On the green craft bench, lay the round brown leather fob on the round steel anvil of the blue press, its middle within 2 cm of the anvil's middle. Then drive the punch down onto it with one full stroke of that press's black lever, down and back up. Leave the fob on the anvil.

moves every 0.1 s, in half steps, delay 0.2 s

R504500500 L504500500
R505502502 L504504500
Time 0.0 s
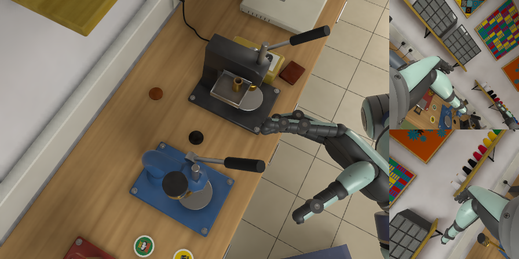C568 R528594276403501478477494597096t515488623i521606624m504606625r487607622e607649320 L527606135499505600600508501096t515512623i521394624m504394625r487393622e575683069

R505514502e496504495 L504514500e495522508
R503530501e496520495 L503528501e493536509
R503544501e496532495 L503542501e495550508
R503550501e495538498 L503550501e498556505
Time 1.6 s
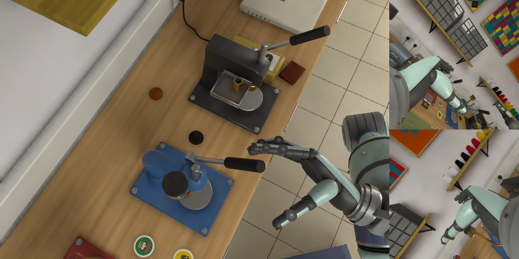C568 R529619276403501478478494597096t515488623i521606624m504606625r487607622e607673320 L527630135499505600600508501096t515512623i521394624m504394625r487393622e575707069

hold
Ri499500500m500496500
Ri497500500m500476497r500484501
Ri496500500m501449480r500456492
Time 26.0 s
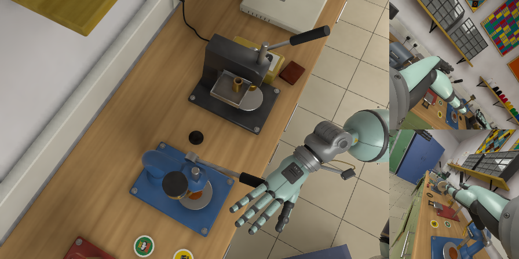C568 R543692275457585468439447441048t568588586i534646593m505657598r477648594e658682312 L527631134499505600600508501096t515512623i521394624m504394625r487393622e575708069

R512592498508486516500e488552513
R504586500508488514500e478544515
R499574503507490512500e472536517
R498560505506492510500
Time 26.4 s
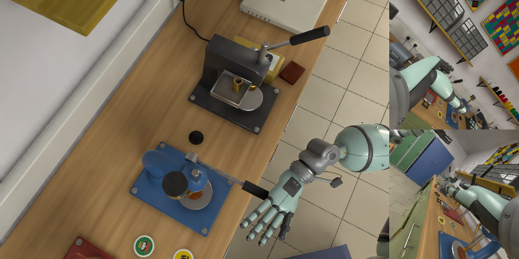C568 R545712274450581468453444431048t568588586i534646593m505657598r477648594e661696312 L527631134499505600600508501096t515512623i521394624m504394625r487393622e575708069

R498546505503494507500
R498534505502496506500
R500526504501496504500
R501516504
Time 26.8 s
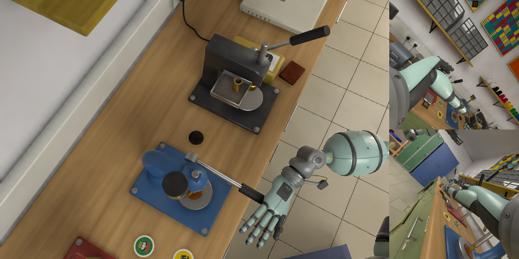C568 R544722274447579469460444428048t568588586i534646593m505657598r477648594e660702313 L527631134499505600600508501096t515512623i521394624m504394625r487393622e575708069

hold
R501512504499500503500
hold
hold
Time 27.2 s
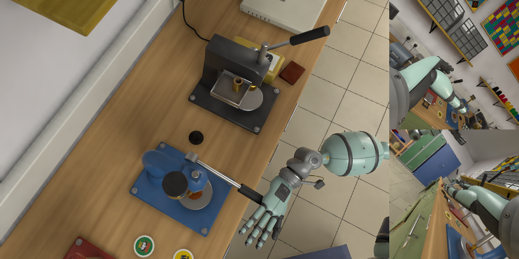C568 R544724274447579470461445426048t568588586i534646593m505657598r477648594e659701313 L527631134499505600600508501096t515512623i521394624m504394625r487393622e575708069

R503500503494502500500
R505484502493502498500
R506460500490506497500
R510436498490508495500e488474507
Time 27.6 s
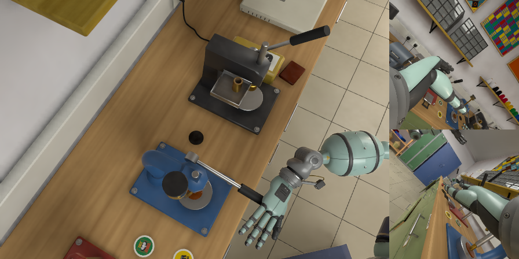C568 R544723274448580470460446426048t568588586i534646593m505657598r477648594e659700313 L527631134499505600600508501096t515512623i521394624m504394625r487393622e575708069

R509418501489510489500e480462510
R504404505487512483500
R495398508487514483500
R487396511489516483500
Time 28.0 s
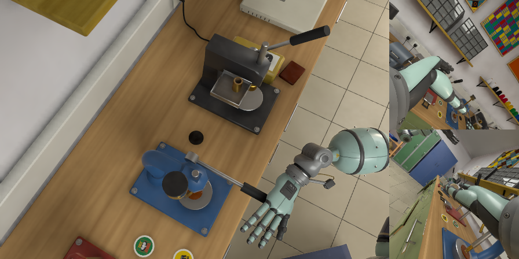C568 R545706274453583469449446433048t568588586i534646593m505657598r477648594e660692312 L527631134499505600600508501096t515512623i521394624m504394625r487393622e575708069

R479398517488516481500e447422512
R472400522488516481500e436424512
R463406525488516481500e428420508
R457414527490516480500e422420504
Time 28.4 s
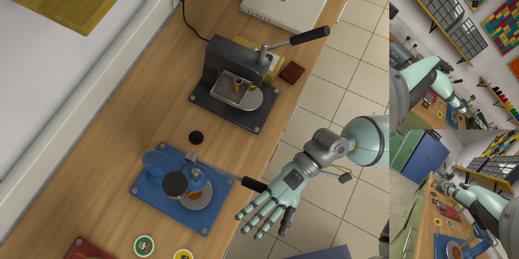C568 R542687277461587469435450442048t568588586i534646593m505657598r477648594e654676312 L527631134499505600600508501096t515512623i521394624m504394625r487393622e575708069

R459428527491516482500e423432502
R461442526492514486500
R466454522495510491500
R470464518496506495500
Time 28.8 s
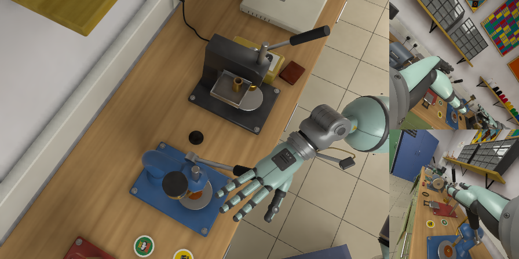C568 R533670282470590469422458453048t568588586i534646593m505657598r477648594e643662312 L527631134499505600600508501096t515512623i521394624m504394625r487393622e575708069

R476466516497504497500
R482462513499504496500
R497452510499502498500
R517440504
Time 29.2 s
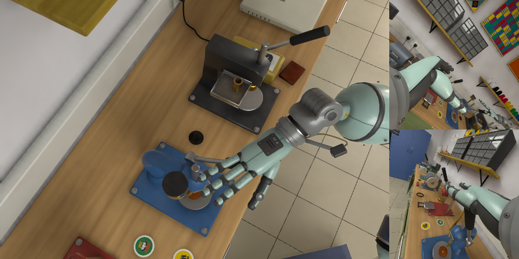C568 R526662286473591468418461458048t568588586i534646593m505657598r477648594e636656311 L527631135499505600600508501096t515512623i521394624m504394625r487393622e575708069

R545440500
R568448499
R574460502
R565468503
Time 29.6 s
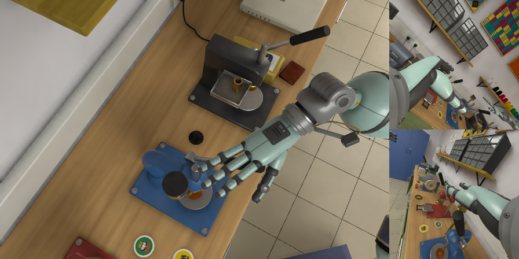C568 R533649287473591468418461458048t568588586i534646593m505657598r477648594e640652308 L527631135499505600600508501096t515512623i521394624m504394625r487393622e575708069

R548478503e505496496
R532484500e496496500
R519492499
hold
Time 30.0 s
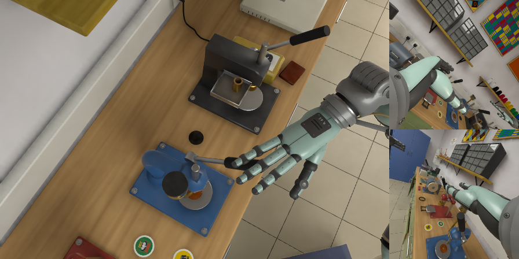C568 R543644288473591468418461458048t568588586i534646593m505657598r477648594e646654306 L527631135499505600600508501096t515512623i521394624m504394625r487393622e575708069

hold
hold
hold
hold
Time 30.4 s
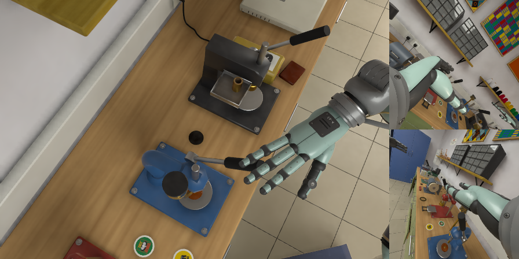C568 R545644287473591468418461458048t568588586i534646593m505657598r477648594e647654306 L527631135499505600600508501096t515512623i521394624m504394625r487393622e575708069

hold
hold
hold
hold
